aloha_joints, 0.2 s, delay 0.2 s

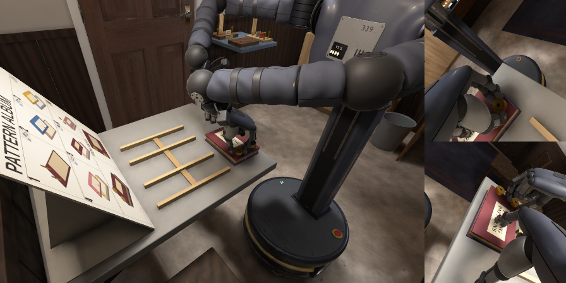R joints 94 53 -118 105 125 -40 -65, 454 -156 37, 2 5 -100, -4 100 5, 96, tips 15 -12 123, 24 106 124, 6 107 125, -10 41 66, -21 39 60. L joints 85 -1 -103 57 118 -103 -136, 470 -9 43, -1 0 -100, 97 -26 -1, 19, tips 15 -28 124, 24 -63 125, 6 -62 125, -10 -43 56, -22 -41 51. Torso joints 686. Base. Camera 800 366 451, -42 -67 -61, -86 51 4
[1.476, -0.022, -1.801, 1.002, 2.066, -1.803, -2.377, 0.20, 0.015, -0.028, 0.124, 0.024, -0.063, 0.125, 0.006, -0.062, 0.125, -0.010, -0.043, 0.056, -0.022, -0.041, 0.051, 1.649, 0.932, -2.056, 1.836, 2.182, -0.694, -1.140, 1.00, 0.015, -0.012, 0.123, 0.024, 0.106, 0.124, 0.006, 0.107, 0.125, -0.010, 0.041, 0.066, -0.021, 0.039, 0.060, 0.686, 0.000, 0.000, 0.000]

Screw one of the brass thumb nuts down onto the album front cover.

[1.451, 0.189, -1.735, 1.180, 2.175, -1.474, -1.800, 0.29, 0.016, -0.023, 0.125, 0.024, -0.068, 0.125, 0.006, -0.068, 0.125, -0.010, -0.043, 0.055, -0.021, -0.041, 0.052, 1.658, 0.894, -2.094, 1.822, 2.138, -0.691, -1.089, 1.00, 0.015, -0.011, 0.124, 0.024, 0.105, 0.125, 0.005, 0.103, 0.128, -0.010, 0.041, 0.066, -0.021, 0.039, 0.059, 0.685, 0.000, 0.000, 0.000]
